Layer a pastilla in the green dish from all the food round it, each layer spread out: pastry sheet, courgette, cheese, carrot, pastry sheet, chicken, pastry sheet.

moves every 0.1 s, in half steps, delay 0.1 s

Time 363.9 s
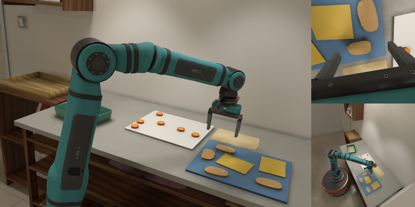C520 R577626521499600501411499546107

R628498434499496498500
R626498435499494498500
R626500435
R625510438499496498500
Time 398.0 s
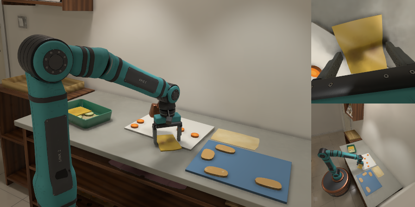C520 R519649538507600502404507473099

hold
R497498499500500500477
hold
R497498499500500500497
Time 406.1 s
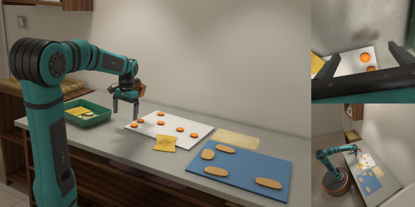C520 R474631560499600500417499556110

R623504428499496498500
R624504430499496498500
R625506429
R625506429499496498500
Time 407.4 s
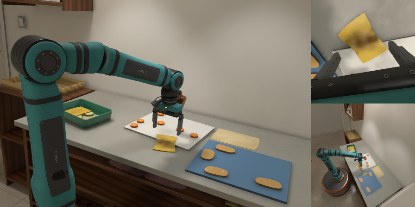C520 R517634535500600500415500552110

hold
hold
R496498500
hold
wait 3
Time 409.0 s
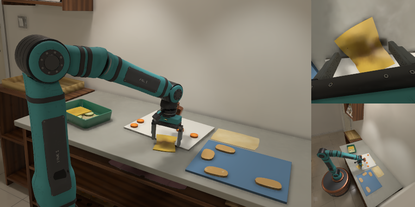C520 R517647533500600500410500543110

R497516499
R497510504502504499500
R498506505500510500485
R497502508500514500500
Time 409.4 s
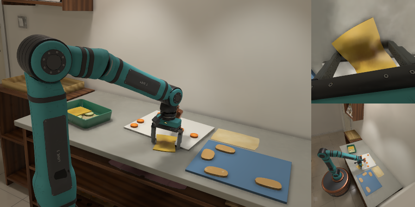C520 R517651533500600500410500543110

R497500508499514498500
hold
R497498504
hold
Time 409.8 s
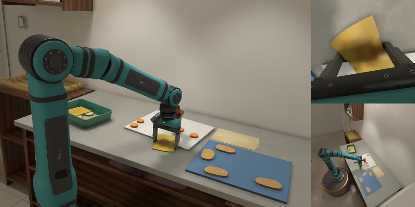C520 R517651535500600500413500550095

R500498500500500500490
R499498498500500500490
R499498498500500500490
R497498499500500500490
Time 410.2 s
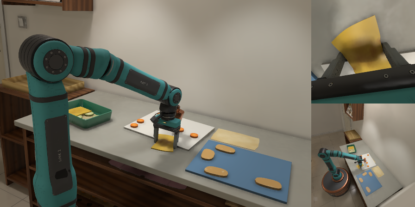C520 R517651535500600500413500550079

R499496498500500500490
hold
R499498498500500500490
R498498501500500500490
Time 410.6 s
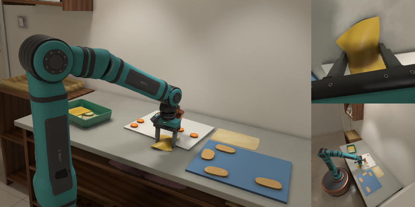C520 R517651535500600500413500550069

R498498501500500500490
hold
hold
hold
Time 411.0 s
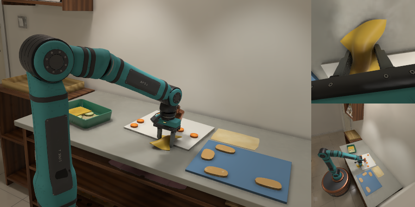C520 R517651535500600500413500550050

hold
hold
R498498496502502499490
R498498496503502501490
R498498496503502501490
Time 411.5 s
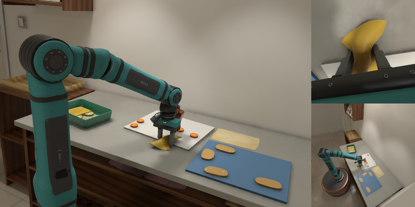C520 R517651535500600500414500551040

R499498498500500500490
hold
hold
hold
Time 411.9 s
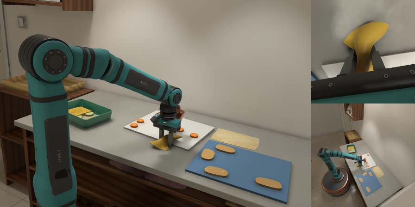C520 R517651535500600500414500551030

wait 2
R499492498
R499482498
R498464501
R498448501
R498438501
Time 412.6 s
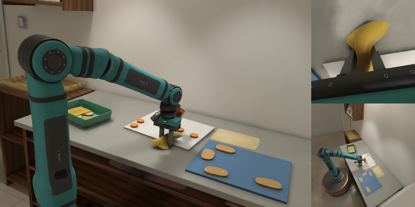C520 R517649535500600500414500551030

R499434498
R499438498
R499444498
R498462501
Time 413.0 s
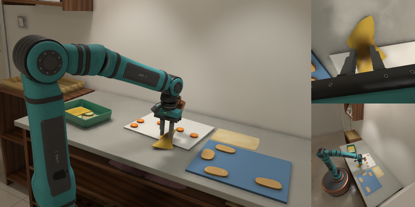C520 R517639535500600500414500551030

hold
hold
R499498498
hold
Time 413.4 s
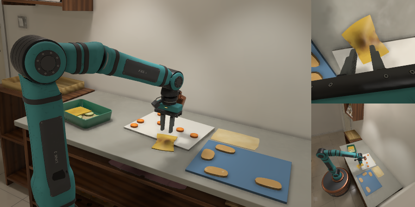C520 R517634535500600500414500551030

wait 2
R495508494500494500530
R494520492500490500540
R494530492500490500540
R497534495500494500540
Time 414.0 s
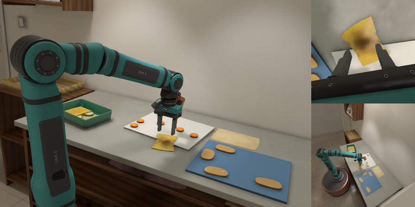C520 R517636534500600500412500548066

R498538496500498500536
R498540496
R497538499
R497534499
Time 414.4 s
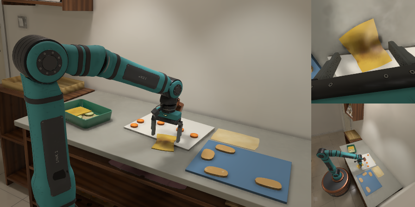C520 R517643534500600500411500546110

R497532499
R499528498
R500524500
R500518500
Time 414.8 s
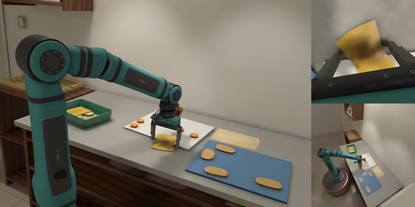C520 R517649534500600500411500546110

R499512503500502500500
R499506503500506500482
R500502504500508500500
R500500504502508499500
